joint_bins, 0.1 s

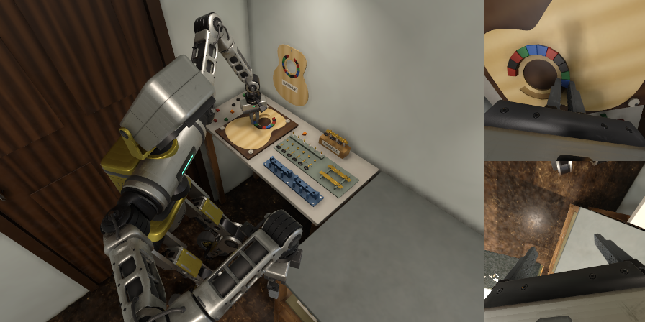R joints 106 45 -90 103 -76 99 -121, 428 -183 221, 0 0 -100, 0 100 0, 110. L joints 14 128 -77 118 -64 27 -78, 139 533 19, 0 0 -100, -85 -52 0, 13. Torso joints 354. Base. Camera 476 -446 950, -26 60 -76, 95 31 -8

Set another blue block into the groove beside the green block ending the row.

128 128 128 128 128 128 128 255 129 129 128 128 128 128 128 58 128 128 128 128
